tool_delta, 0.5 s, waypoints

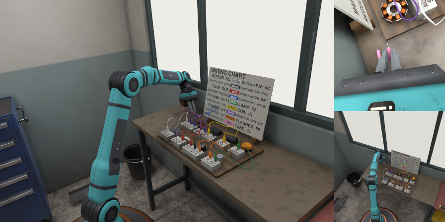R 111 607 1404, 20 82 -53, -93 -1 -37, 10. Base. Camera 658, -4 39 92, 100 10 0

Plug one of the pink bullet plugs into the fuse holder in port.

R588524408495474510490
